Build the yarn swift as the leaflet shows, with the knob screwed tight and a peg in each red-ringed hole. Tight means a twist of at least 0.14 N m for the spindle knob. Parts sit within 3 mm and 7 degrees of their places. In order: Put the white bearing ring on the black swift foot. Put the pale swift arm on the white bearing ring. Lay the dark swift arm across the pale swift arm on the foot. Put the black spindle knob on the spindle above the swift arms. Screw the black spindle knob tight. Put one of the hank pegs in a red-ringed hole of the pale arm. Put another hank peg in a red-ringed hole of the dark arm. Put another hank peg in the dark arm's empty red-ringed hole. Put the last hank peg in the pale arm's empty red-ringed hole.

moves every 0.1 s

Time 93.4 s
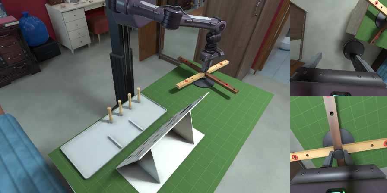C541 R594669507500600500415500448034e527579484 L595604619499600500451500413110e542529671

R497501500500499500514
R497501500500499500508
hold
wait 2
R498500499500500500500
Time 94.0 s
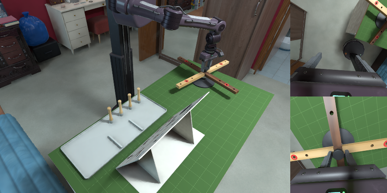C541 R594669507500600500415500447042e527579484 L595604619499600500451500413110e542529671

hold
hold
R498499500500496500500
R498499500500478500500e504493505
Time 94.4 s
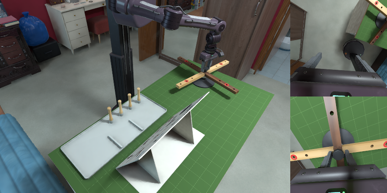C541 R594669507500600500416500445042e527579484 L595604619499600500451500413110e542529671

R498499500500459500500
R498498500500451500500
R498499500500449500500
R499499500500449500500
